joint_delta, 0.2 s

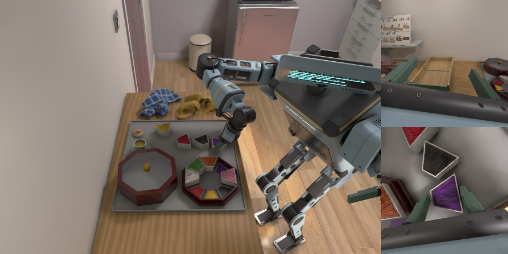R joints 132 34 -105 132 -107 99 144, 425 -182 44, 31 -33 -89, -73 -68 0, 64. L joints 35 63 57 129 -96 68 -7, 430 453 388, 97 -25 -7, -26 -92 -30, 110. Torso joints 324. Base. Camera 954 577 970, -34 -66 -67, -89 45 0

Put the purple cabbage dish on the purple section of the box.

R500500500500500500500488 B500500500
